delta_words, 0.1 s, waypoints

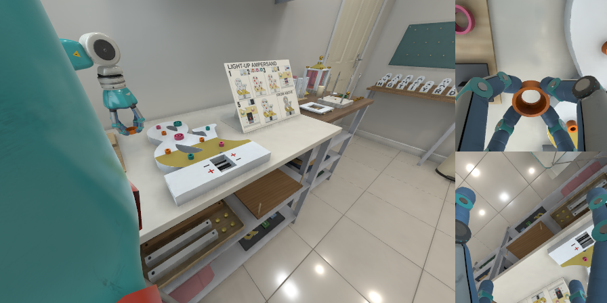R 186 -65 120, 0 100 0, -62 0 78, 126, tips 0 -73 123, 72 0 123, 0 72 123, -72 0 123. L -313 218 449, -1 100 1, 15 -1 99, 31, tips 0 21 122, 21 0 123, 0 -23 122, -23 0 122. Base. Head 52 34. Camera 318, 0 57 82, 100 0 0

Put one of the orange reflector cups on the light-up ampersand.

R right 0 L right 30 away 41 tipaway 0 close 14t500492497i488500495m500513495r511500496 B500500500 E499499
